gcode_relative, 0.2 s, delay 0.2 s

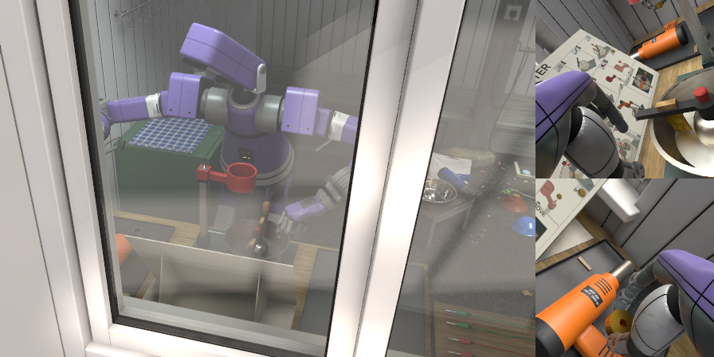R 476 -330 172, -1 -1 -100, 95 30 -1, 23, tips 15 27 124, 24 65 126, 6 66 125, -10 43 56. L 428 224 159, 13 -22 -97, -49 84 -26, 23, tips 15 -20 124, 15 -73 125, 7 -44 74, -10 -40 66. Base. Camera 1659 399 1087, -84 -17 -51, -22 97 5

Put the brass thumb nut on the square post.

T1 G91 G1 X-13.3 Y33.5 Z27.7 A-0.4 B0.2 C4.5 S8.1
T2 G91 G1 X0.0 Y0.0 Z0.0 A0.0 B0.0 C0.0 S23.7
